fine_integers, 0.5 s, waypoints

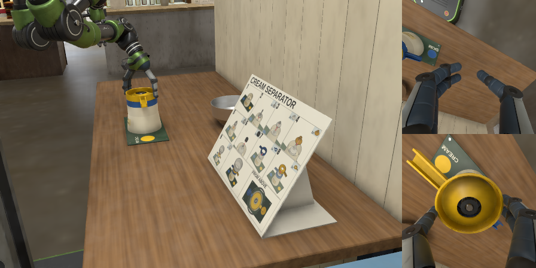R 437 176 149, -2 0 -100, -70 71 1, 111, tips 0 -64 145, 12 64 147, -12 63 146. L 326 481 302, 0 0 -100, -30 95 0, 28, tips 0 23 145, 12 -22 147, -12 -22 147. Base. Camera 245 -1206 545, 27 88 -39, 95 -31 -4
43660,17583,14943,11866,-28904,-46,11054,0,-6426,14541,1152,6379,14688,-1151,6295,14620,32640,48063,30190,-4727,31058,37,2771,0,2310,14522,1152,-2185,14663,-1152,-2157,14653,0,0,0

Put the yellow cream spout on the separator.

43629,17529,15058,11881,-28922,-33,12610,0,-7439,14536,1151,7318,14677,-1152,7433,14610,32643,48080,30186,-4726,31056,53,2727,0,2164,14490,1151,-2202,14670,-1151,-2158,14647,26,28,0
